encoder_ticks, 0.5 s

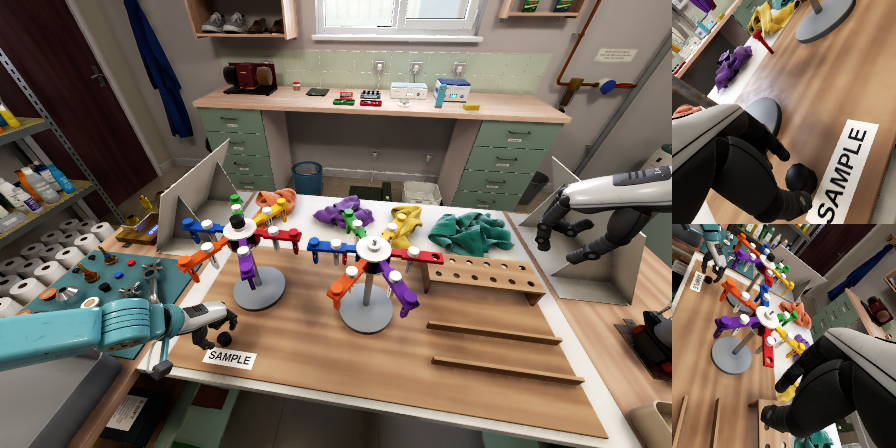R joints 97 74 -72 114 108 -72 -16, 420 -274 371, 0 0 -100, 54 84 0, 9, tips 15 29 124, 15 64 125, 6 43 74. L joints 44 79 -83 116 35 -23 36, 367 321 42, 0 0 -100, -87 49 0, 25, tips 15 -19 124, 15 -75 126, 6 -43 74. Torso joints 365. Base. Head 8 41. Camera 133 12 630, 75 10 -65, 14 -99 0
3147,2891,1228,3347,3282,1231,1869,9,15,29,124,15,64,125,6,43,74,2549,2944,1107,3365,2442,1784,2457,25,15,-19,124,15,-75,126,6,-43,74,365,0,0,2048,2138,2512

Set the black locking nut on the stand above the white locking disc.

3147,2891,1228,3347,3282,1231,1869,9,15,29,124,15,64,125,6,43,74,2487,2930,1155,3374,2310,1740,2623,25,16,-19,124,15,-75,126,6,-43,74,365,0,0,2048,2138,2512
